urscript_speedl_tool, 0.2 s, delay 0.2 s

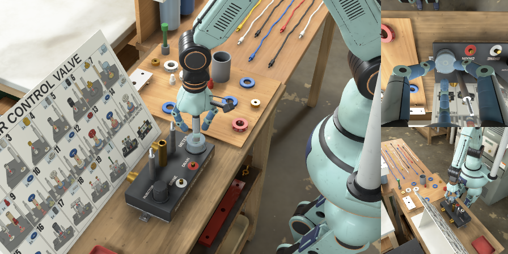R 20 959 948, 2 100 -2, -84 1 -55, 41, tips 0 -29 146, 25 14 146, -24 14 145. Base. Camera 1067, 1 71 71, 100 -1 0

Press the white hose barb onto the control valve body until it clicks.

speedl(in_tool([-0.213, -0.081, -0.016, -0.02, -0.06, -0.01]), a=5)
rq_move(211)
set_thumb([0.000, 0.006, -0.002])
set_index([-0.008, -0.003, -0.002])
set_middle([0.009, -0.003, -0.002])
set_base([0.000, 0.000, 0.00])
